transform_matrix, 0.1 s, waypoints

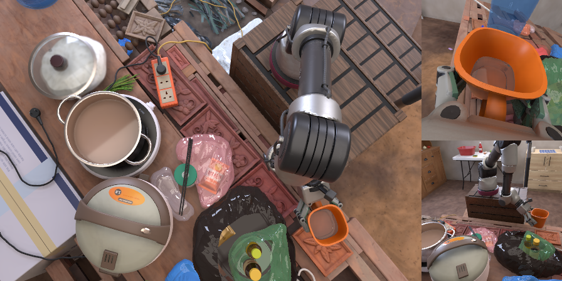R 508 329 115, 25 78 -58, 95 -30 0, 91. Camera 730 100 1308, -9 -13 -99, -78 62 -1
matrix: 0.177 0.953 0.246 0.508 0.552 -0.303 0.777 0.329 0.815 -0.001 -0.579 0.115; gripper: 0.091

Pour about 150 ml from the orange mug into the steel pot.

matrix: 0.172 0.956 0.238 0.524 0.550 -0.293 0.782 0.316 0.818 -0.004 -0.576 0.195; gripper: 0.081
